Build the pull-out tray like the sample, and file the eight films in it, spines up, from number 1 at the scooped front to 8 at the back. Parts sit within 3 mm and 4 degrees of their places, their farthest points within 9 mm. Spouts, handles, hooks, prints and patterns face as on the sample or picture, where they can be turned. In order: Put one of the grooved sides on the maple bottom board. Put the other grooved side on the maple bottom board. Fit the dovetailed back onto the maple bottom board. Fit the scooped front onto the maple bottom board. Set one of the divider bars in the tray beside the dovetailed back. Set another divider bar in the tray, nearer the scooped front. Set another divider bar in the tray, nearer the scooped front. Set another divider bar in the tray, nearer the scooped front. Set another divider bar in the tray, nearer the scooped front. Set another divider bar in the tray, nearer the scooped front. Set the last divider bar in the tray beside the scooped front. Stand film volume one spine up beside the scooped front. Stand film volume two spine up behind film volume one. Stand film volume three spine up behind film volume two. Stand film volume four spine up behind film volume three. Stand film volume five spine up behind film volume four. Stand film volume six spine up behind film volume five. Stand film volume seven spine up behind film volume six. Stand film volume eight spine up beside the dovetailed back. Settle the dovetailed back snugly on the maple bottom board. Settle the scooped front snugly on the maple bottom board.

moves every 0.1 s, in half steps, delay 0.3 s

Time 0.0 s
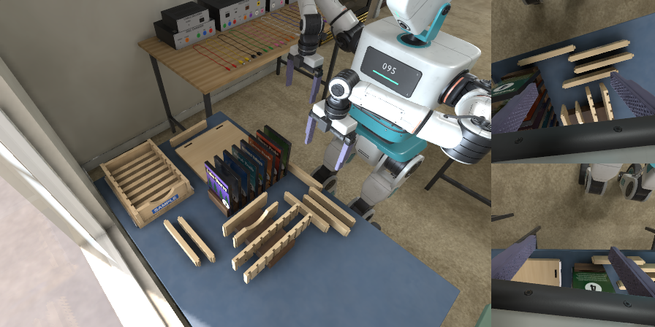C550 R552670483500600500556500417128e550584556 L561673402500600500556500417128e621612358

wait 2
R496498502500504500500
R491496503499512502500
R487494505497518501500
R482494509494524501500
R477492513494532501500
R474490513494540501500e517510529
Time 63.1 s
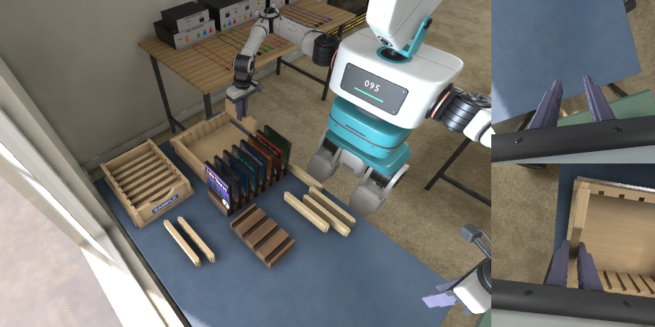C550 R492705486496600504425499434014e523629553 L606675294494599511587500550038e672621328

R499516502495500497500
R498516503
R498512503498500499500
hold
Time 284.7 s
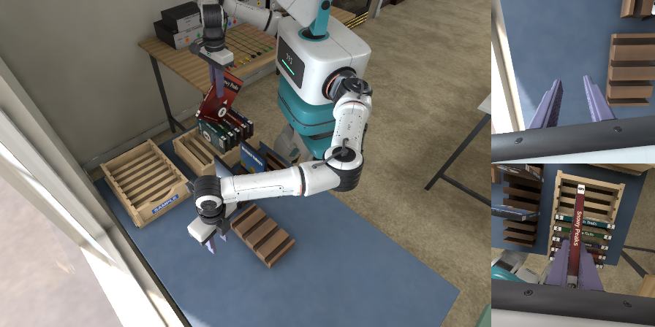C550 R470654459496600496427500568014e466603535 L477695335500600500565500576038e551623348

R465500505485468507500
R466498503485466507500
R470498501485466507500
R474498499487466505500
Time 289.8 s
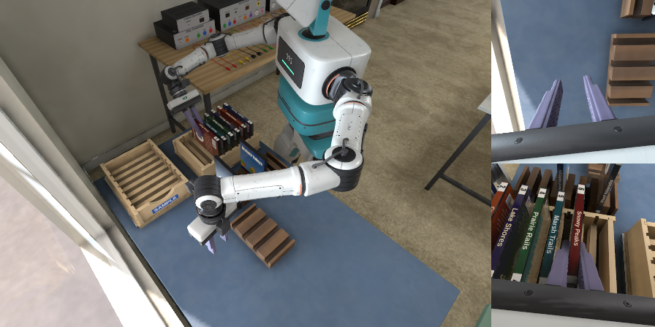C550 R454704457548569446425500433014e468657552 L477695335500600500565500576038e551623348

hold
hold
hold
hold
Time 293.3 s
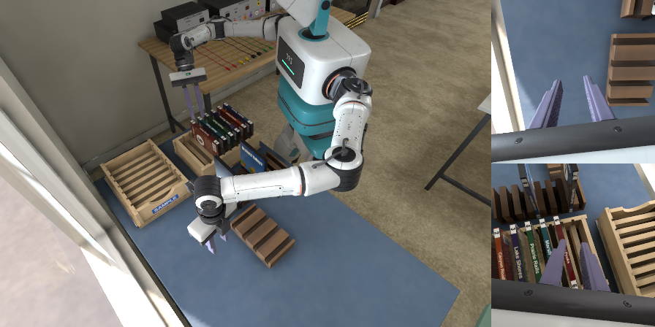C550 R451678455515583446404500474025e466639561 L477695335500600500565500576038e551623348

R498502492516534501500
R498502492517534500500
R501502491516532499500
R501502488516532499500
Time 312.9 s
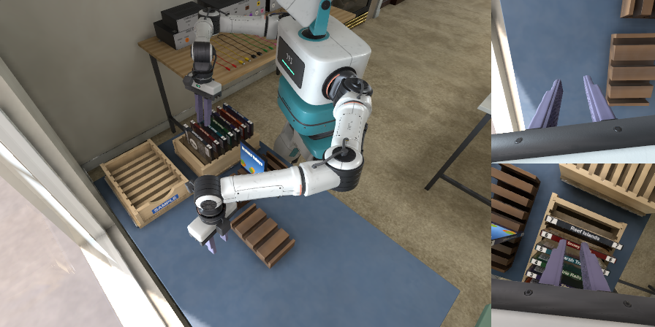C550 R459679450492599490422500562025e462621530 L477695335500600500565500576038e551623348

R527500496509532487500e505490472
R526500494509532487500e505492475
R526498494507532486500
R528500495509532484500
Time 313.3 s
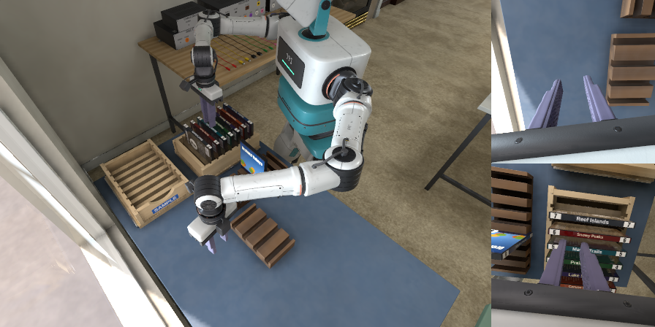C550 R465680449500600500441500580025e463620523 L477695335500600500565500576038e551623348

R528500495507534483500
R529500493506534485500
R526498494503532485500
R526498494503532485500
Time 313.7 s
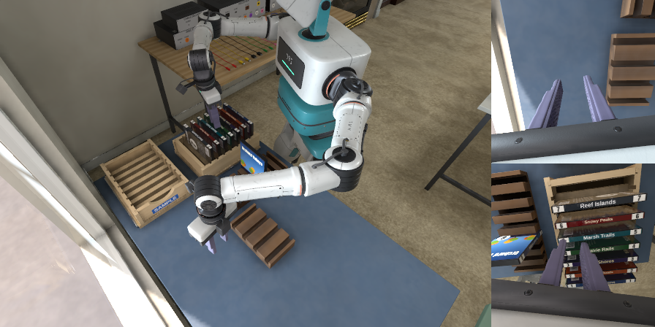C550 R471680448512599505463500593025e464620519 L477695335500600500565500576038e551623348

R525500493502534482500
R524500490502534482500
R523498491500532483500
R523498491499532484500
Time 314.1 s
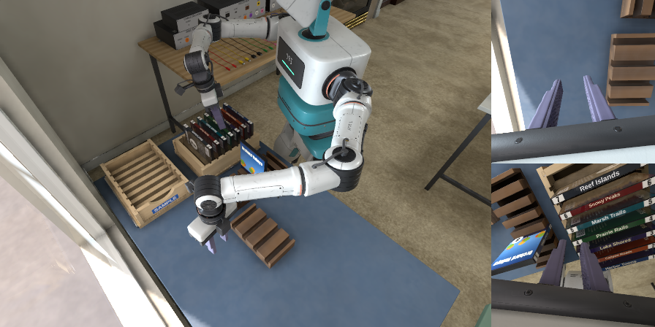C550 R477679447525597503488500599025e463623519 L477695335500600500565500576038e551623348

R520498492499534484500
R516498491497534483500
R516498491495532482500
R516498491494532484500
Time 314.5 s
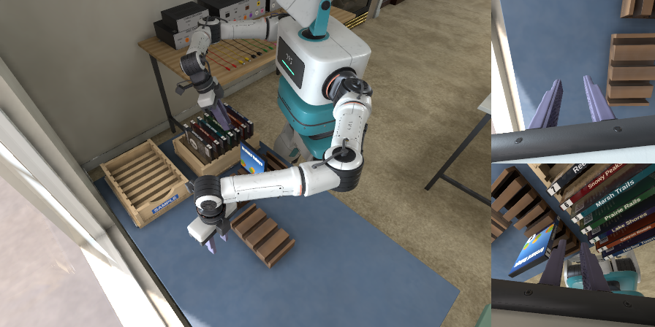C550 R482679445537593495514500599025e462626523 L477695335500600500565500576038e551623348

R511498491493532485500
R510498492493532485500
R507496493493534485500
R506496492491534484500
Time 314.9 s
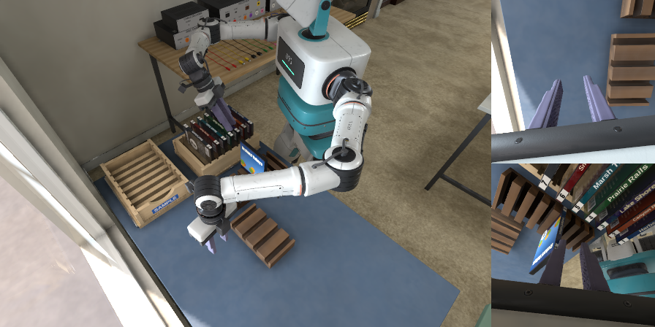C550 R485678443545587481538500592025e462630531 L477695335500600500565500576038e551623348

R504498491490532486500
R503498492489530488500
R502502494491526489500
R499506494493522493500
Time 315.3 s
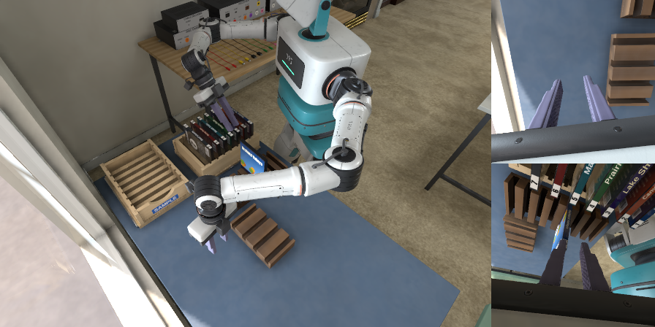C550 R487678441548580463561500579025e462634541 L477695335500600500565500576038e551623348

R499514497495514497500
R500520500497508498500
R500514500
hold
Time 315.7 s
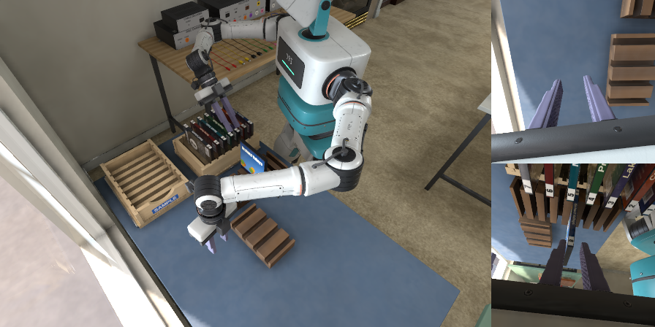C550 R487679439544574450575500566025e463637548 L477695335500600500565500576038e551623348

hold
hold
R505508493
R510518485
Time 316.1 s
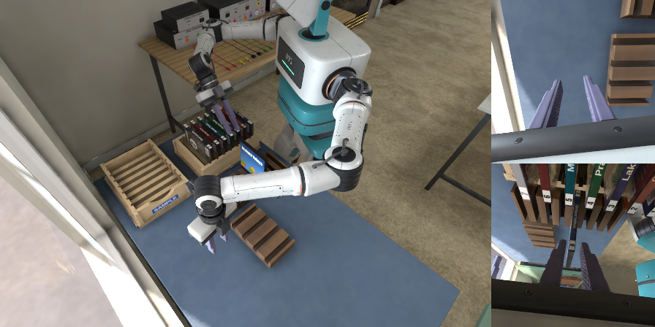C550 R487681439544573448576500564025e463638549 L477695335500600500565500576038e551623348

R519532476
R526544469
R531548465
R528546466
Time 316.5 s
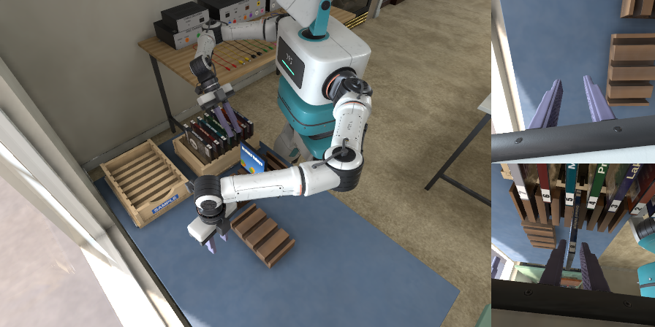C550 R489685436544573448576500565025e463640546 L477695335500600500565500576038e551623348

R527546468
R526542469
R524540473
R523536474
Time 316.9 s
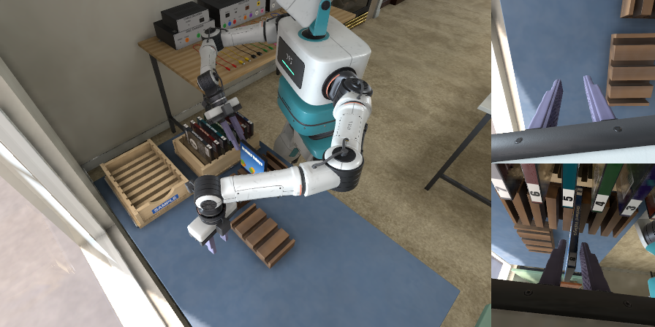C550 R495695429544573448576500565025e463645539 L477695335500600500565500576038e551623348

R518530481
R512520486
R506510492
hold
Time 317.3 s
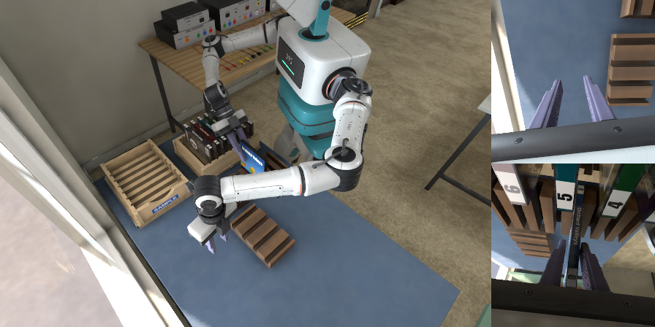C550 R500703423544573448576500565025e464649533 L477695335500600500565500576038e551623348

hold
R499500502500500500485
hold
hold
hold
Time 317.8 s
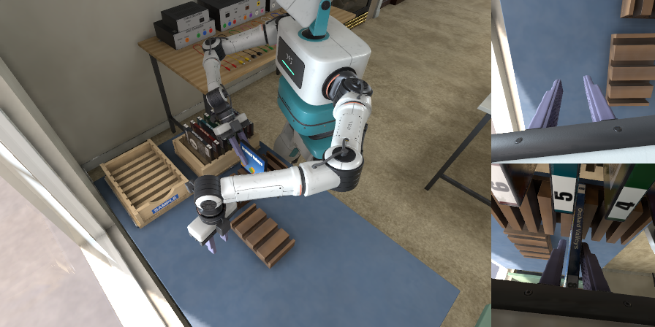C550 R501705422544573448576500565025e464650532 L477695335500600500565500576038e551623348

hold
hold
hold
hold
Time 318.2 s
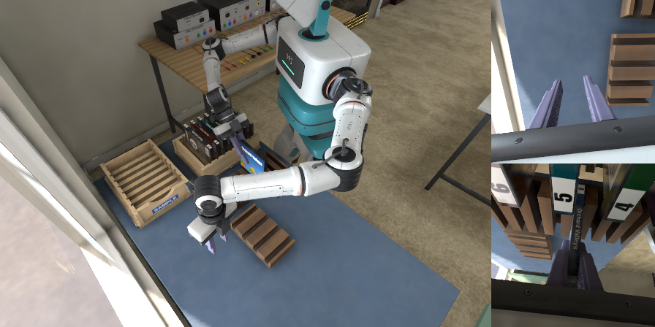C550 R501705422544573448576500565014e464650532 L477695335500600500565500576038e551623348

R500488500
R500472500
R500448500
R500426500
R500406500500496500500
R501396503503490502500
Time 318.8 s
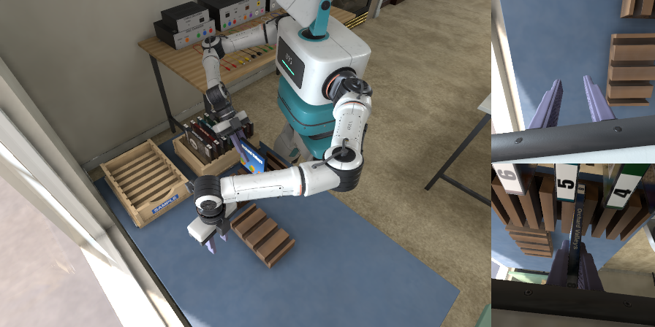C550 R501699422544573448576500564014e463646532 L477695335500600500565500576038e551623348

R499394504507482505500
R497394508507476507500
R495398511508472510500
R494404513509468511500
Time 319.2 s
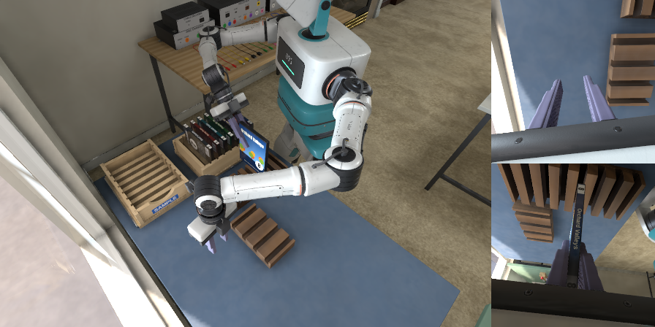C550 R501677423546576453571500570014e462634529 L477695335500600500565500576038e551623348

R490424515508466513500
R486448517507466515500
R482472519507466515500
R478492521507466515500
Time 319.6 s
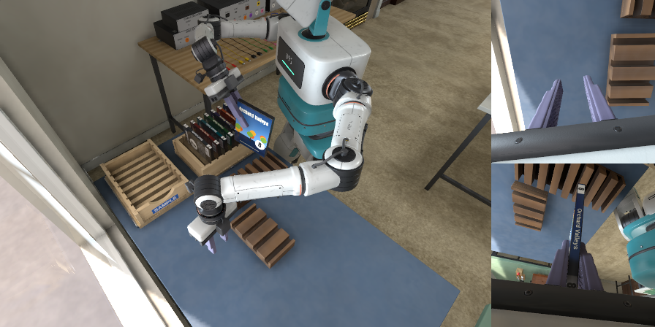C550 R499656426548582470553500585014e464620518 L477695335500600500565500576038e551623348

R472502522506468516500
R470502523504468515500
R469502525504466515500
R466502525503466517500
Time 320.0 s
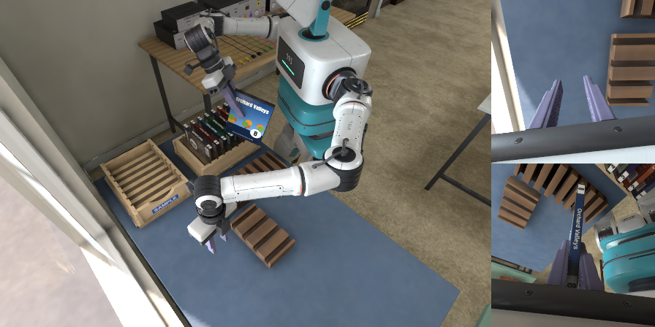C550 R494653430544589487529500596014e467614511 L477695335500600500565500576038e551623348

R463502523500468517500e508474496
R463502523500468517500e509466501
R461502522499466516500e509464504
R460500519499466516500e508468506
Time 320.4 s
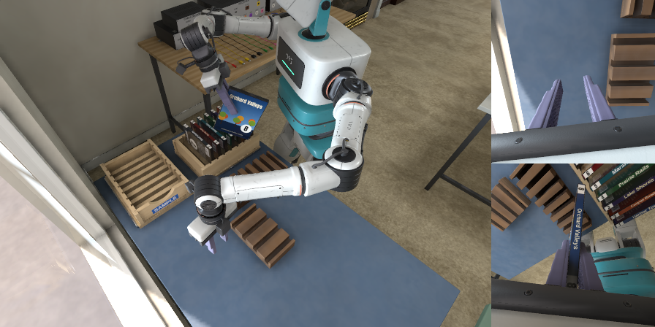C550 R487653436535594499503500600014e469610509 L477695335500600500565500576038e551623348

R459500518496466517500e508466510
R459502518496466517500e505472513
R459500518494468515500
R455500515494468515500
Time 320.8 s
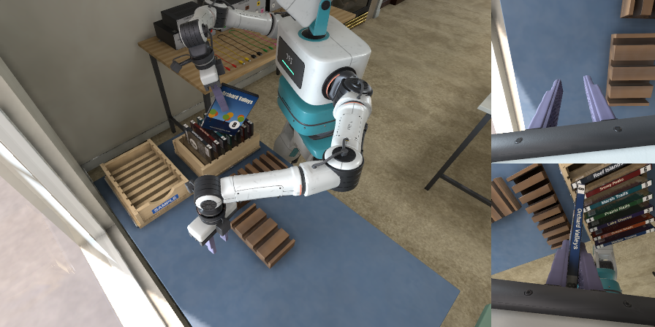C550 R478653440522597505477500597014e471603510 L477695335500600500565500576038e551623348

R457500514494466515500
R458500512493466514500
R458500512491466513500
R458500512491466513500
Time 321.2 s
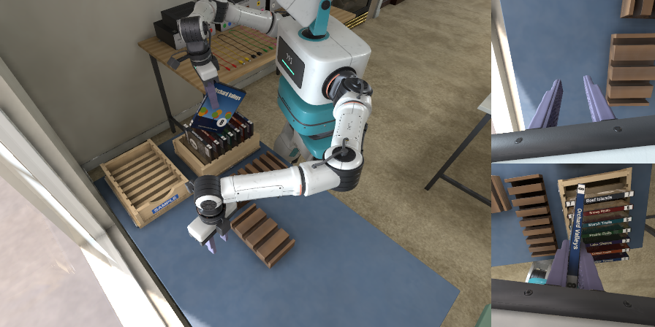C550 R468654444509600505453500588014e470601514 L477695335500600500565500576038e551623348

R458500512489466512500
R458498512488468511500
R459498511489468509500
R460500509489466509500
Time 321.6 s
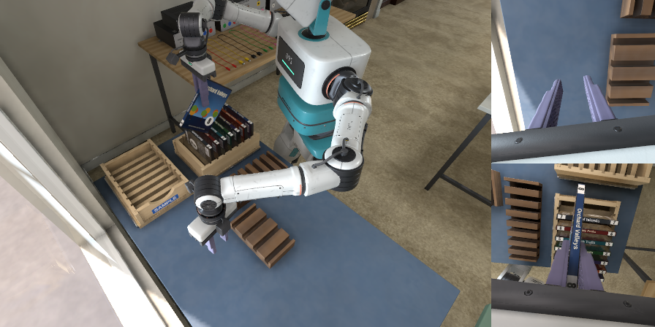C550 R459654447498600498431500572014e468602521 L477695335500600500565500576038e551623348

R462500506486466510500
R465498505486466510500
R468498505485466507500
R472500502487466505500
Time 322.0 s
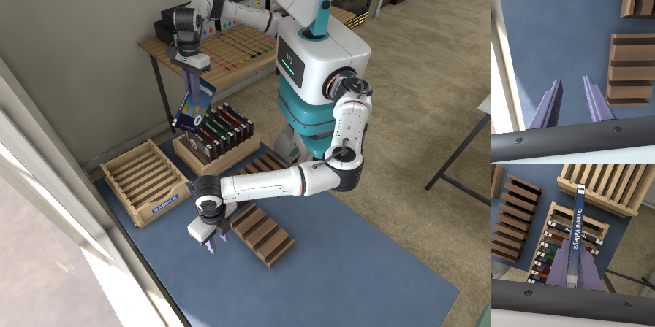C550 R450654448492599487415500552014e466604530 L477695335500600500565500576038e551623348

R474498499485468504500
R480498498485468504500
R483498496483466503500
R486498493483466503500
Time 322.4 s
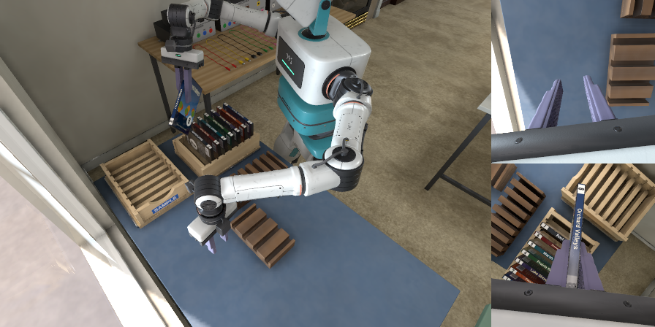C550 R443653449493596474404500528014e464609537 L477695335500600500565500576038e551623348

R488498492483466503500
R494498491484466501500
R497498491484468499500
R497498491484468499500
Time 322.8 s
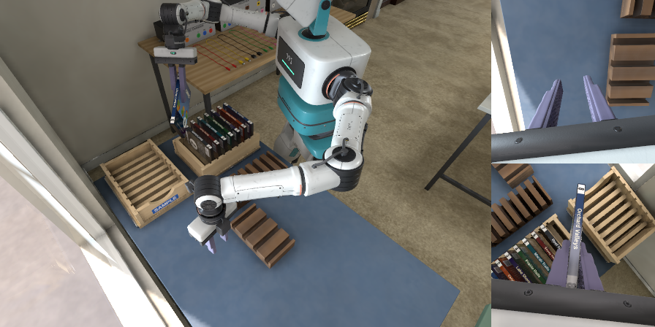C550 R440653448499592461400500502014e463615542 L477695335500600500565500576038e551623348

R500498493483466496500
R502498494483466496500
R503506495485466494500
R503516495486466495500
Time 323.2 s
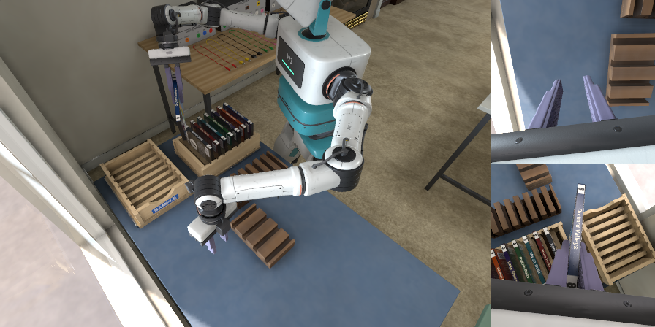C550 R439652446512586451403500477014e462620542 L477695335500600500565500576038e551623348

R505540496486466495500
R507566497486466493500
R506588499487470491500
R503600499490474493500
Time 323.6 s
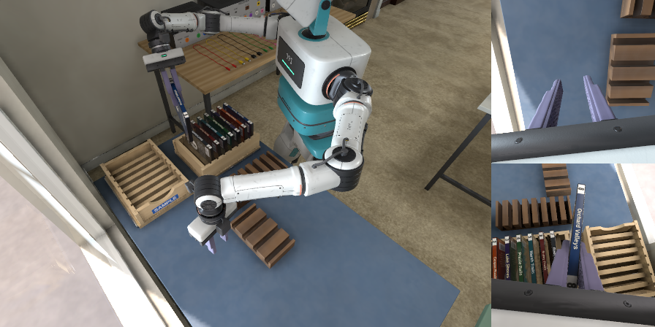C550 R440657445529580447412500452014e462627539 L477695335500600500565500576038e551623348

R504596501493480495500
R503580502497488498500
R502556501
R500534500
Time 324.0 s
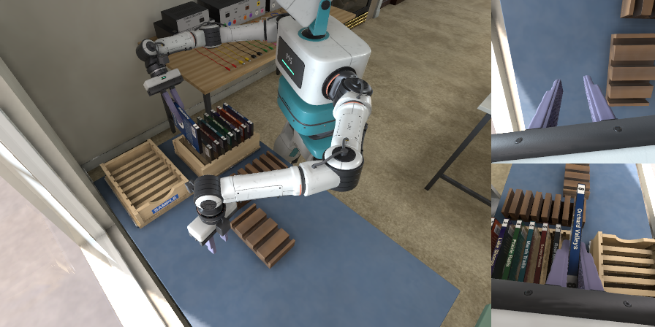C550 R441678445545573448424500435014e462639534 L477695335500600500565500576038e551623348

R500514500
hold
R500500500
hold
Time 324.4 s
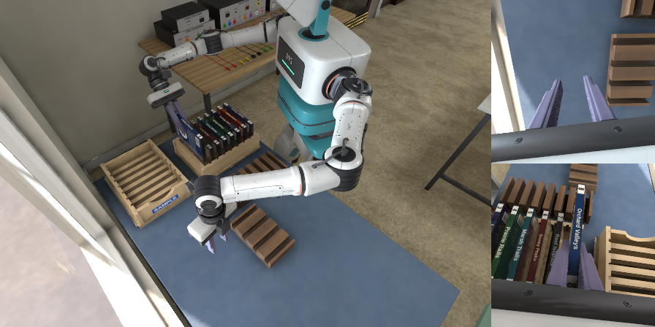C550 R441686445546573449425500434014e463643533 L477695335500600500565500576038e551623348

hold
R500506500498500499500
R500514500
R501518498
R502518497
R502520497
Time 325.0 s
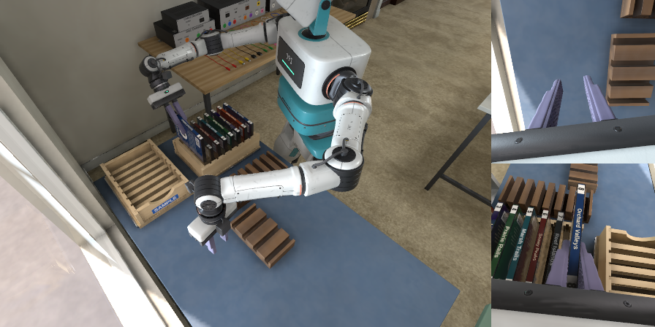C550 R441687445546572448425500434014e463644533 L477695335500600500565500576038e551623348

R501522498498500499500
R499522502
R498522503497500498500
R499520502
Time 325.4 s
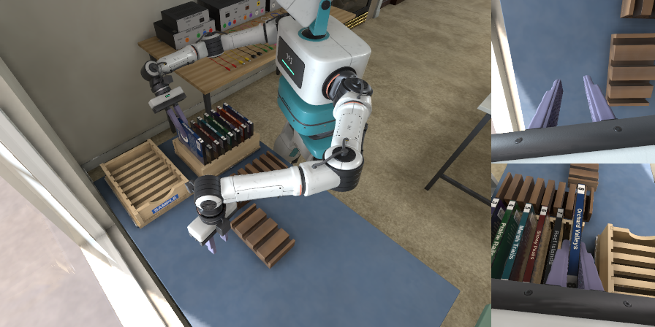C550 R442692444546572448425500434014e463646533 L477695335500600500565500576038e551623348

R500520500
R499518502
R499516502498500499500
hold
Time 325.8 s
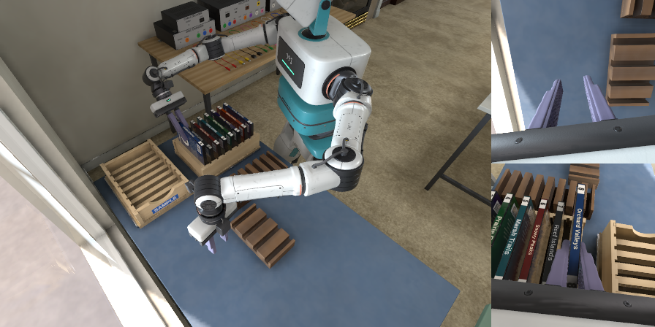C550 R441697445547570447425500434014e464649533 L477695335500600500565500576038e551623348

R500502500
hold
hold
R499508502
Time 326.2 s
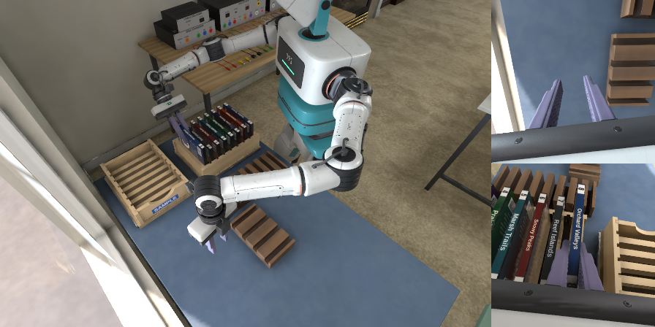C550 R441699445547570446425500434014e464650532 L477695335500600500565500576038e551623348

R499516502499500497500
R499528502498500496500
R499534502497500498500
R499530502
R499520502498500499510
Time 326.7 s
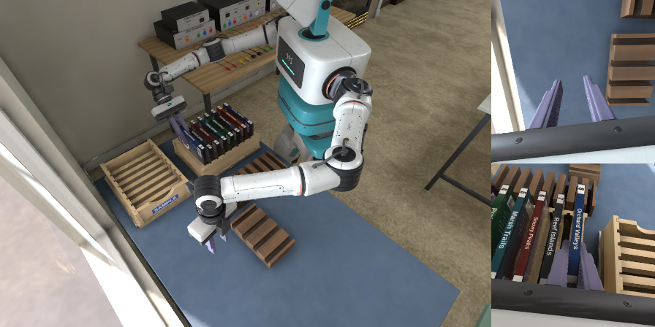C550 R441702445548569446425500434014e465652531 L477695335500600500565500576038e551623348

R500510500500500500504
R500504500500500500500
R499502502
hold
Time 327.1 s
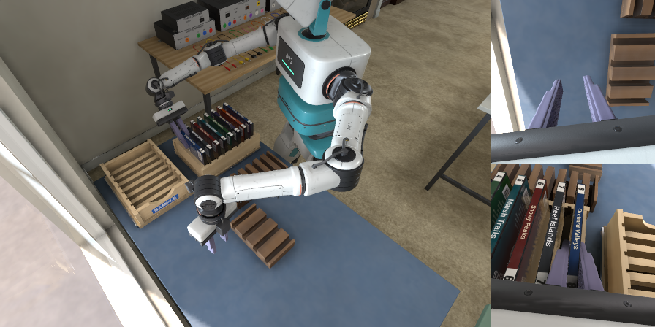C550 R441708445549568445425500434014e466654530 L477695335500600500565500576038e551623348

hold
hold
hold
hold
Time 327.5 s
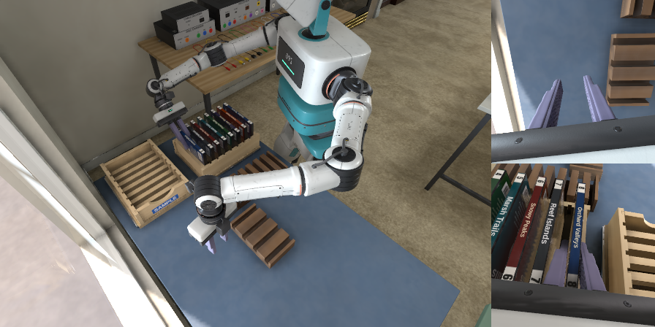C550 R441708445549568445425500434018e466654530 L477695335500600500565500576038e551623348

hold
hold
hold
hold
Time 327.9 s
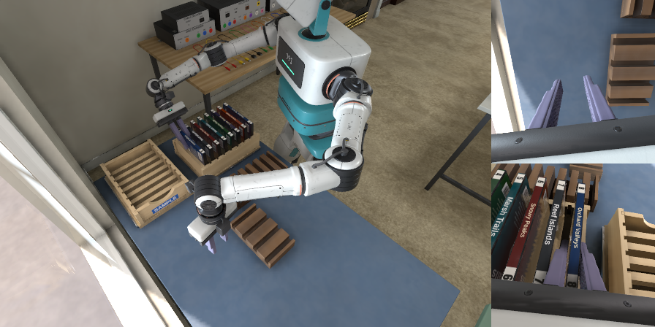C550 R441708445549568445425500434018e466654530 L477695335500600500565500576038e551623348

R500490500
R500478500
R500458500
R501440503
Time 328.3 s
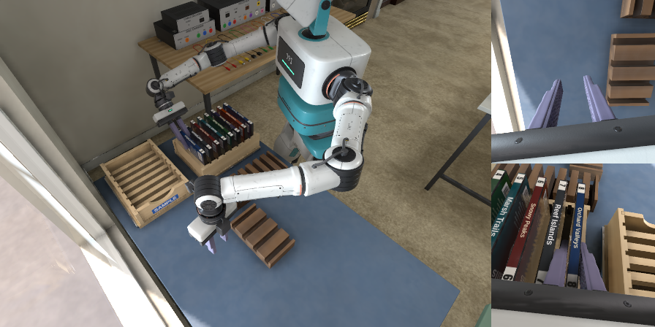C550 R441708445549568445425500434018e465654530 L477695335500600500565500576038e551623348

R500424510
R502416521
R507422543
R507436563500500500540e500474570
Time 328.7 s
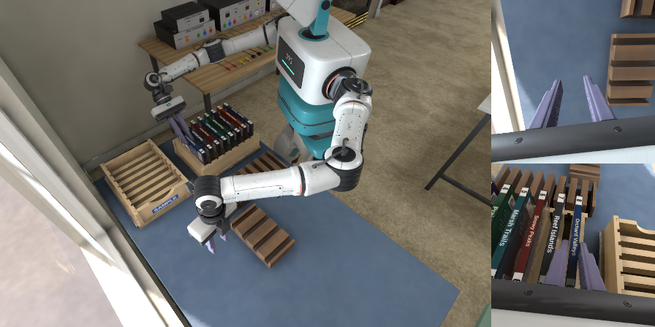C550 R441697446549568445425500434018e464649534 L477695335500600500565500576038e551623348

R509450579498500499540
R512462586499500497540
R510472577501498498540
R510480563500498500540
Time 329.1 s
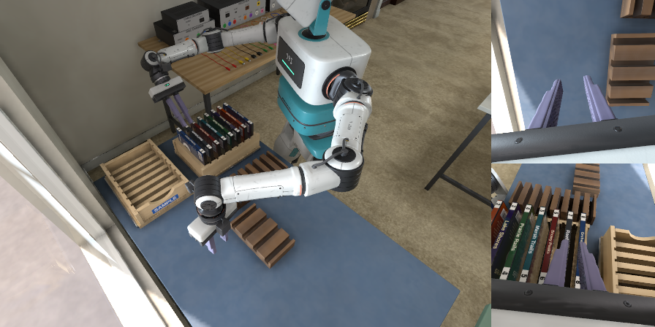C550 R442681457548568445425499434018e464643548 L477695335500600500565500576038e551623348

R507488543500498500529
R504494527
R501498513
hold
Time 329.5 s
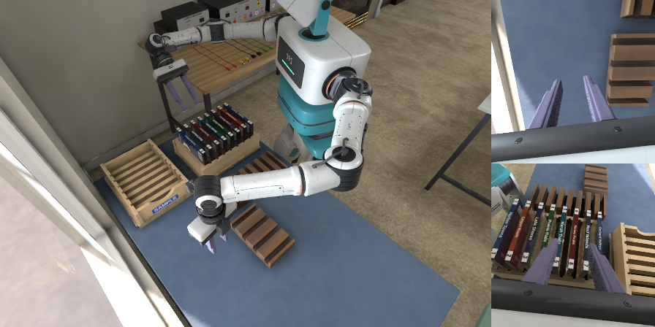C550 R444675473548568445425499434058e467642561 L477695335500600500565500576038e551623348

hold
hold
hold
hold
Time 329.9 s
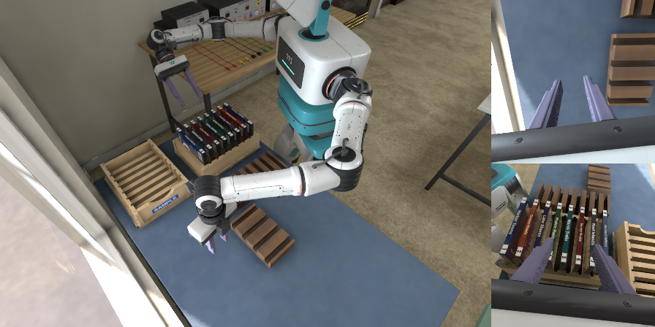C550 R444675475549568445425500434070e467642561 L477695335500600500565500576038e551623348

R496502495503500502460
R491504489507500505460
R485510480513500509460
R479514474520500514500
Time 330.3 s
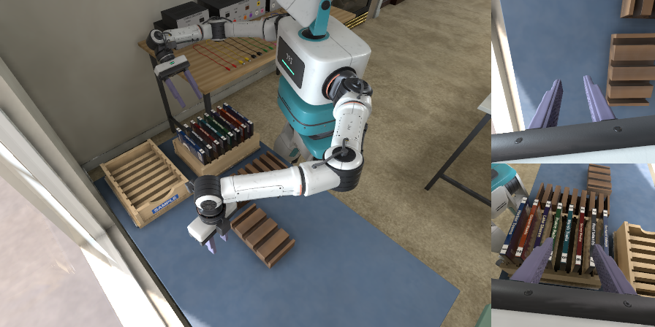C550 R444675475549568445425500433070e467642561 L477695335500600500565500576038e551623348

R474520467526500515500
R468522461529500518460
R468522458531500522470
R468522461531500522500
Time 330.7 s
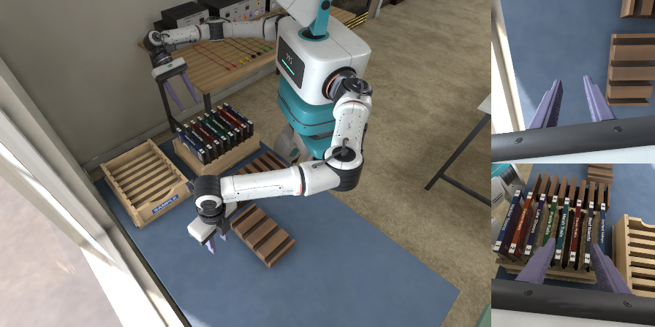C550 R441677470543578454425502433040e463638551 L477695335500600500565500576038e551623348

R469524464530498520500
R469526464530498520500
R469526464530498520500
R471528465530496520500
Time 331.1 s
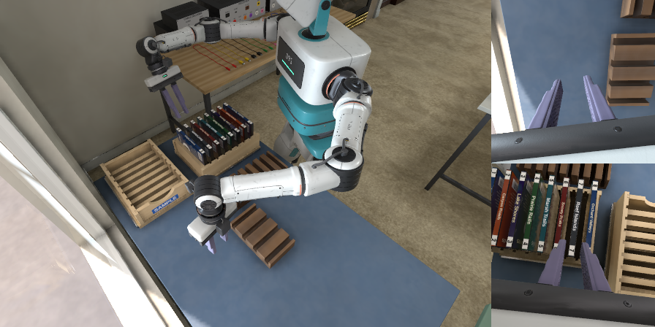C550 R434682462531592475425507434005e462631532 L477695335500600500565500576038e551623348

R476528471528496519500
R480526479523498516500
R487520487514498512500
R493514493509498508500
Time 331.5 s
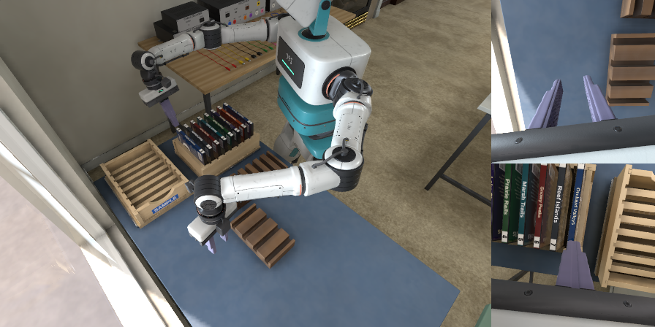C550 R427689454518598498426512434000e466627509 L477695335500600500565500576038e551623348

hold
hold
R498500499
hold
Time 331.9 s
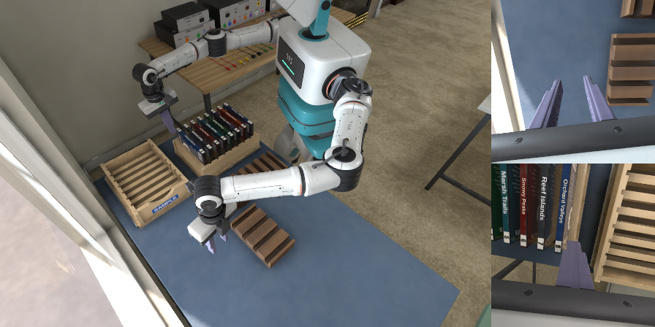C550 R425692452510599508426513435000e470628500 L477695335500600500565500576038e551623348

hold
R502512501
R502526504
R504540505
